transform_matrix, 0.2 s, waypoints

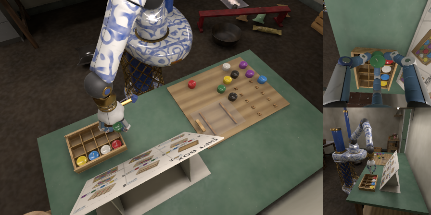R 390 -319 865, -1 0 -100, 90 -43 0, 34, tips 0 -24 147, 23 13 147, -22 13 146. Base. Camera 749 -318 1511, -46 25 -85, 47 88 0
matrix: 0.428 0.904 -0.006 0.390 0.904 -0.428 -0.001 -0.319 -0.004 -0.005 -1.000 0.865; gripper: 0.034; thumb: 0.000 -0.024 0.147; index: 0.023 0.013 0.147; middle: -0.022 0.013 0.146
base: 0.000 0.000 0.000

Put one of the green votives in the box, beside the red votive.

matrix: 0.472 0.882 0.001 0.390 0.882 -0.472 -0.007 -0.344 -0.005 0.004 -1.000 0.859; gripper: 0.019; thumb: 0.000 -0.018 0.143; index: 0.014 0.008 0.143; middle: -0.014 0.008 0.143
